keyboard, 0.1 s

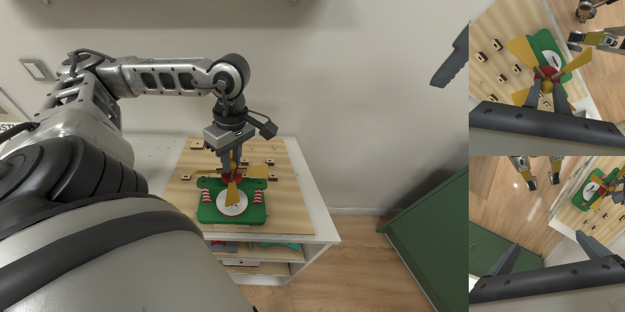R 231 36 110, 0 100 0, -69 0 72, 110. L -7 285 286, 0 100 1, -73 1 -69, 24. Base. Head 46 42. Camera 498, 0 67 74, 100 0 0

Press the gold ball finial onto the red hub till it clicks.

L> r3 x24
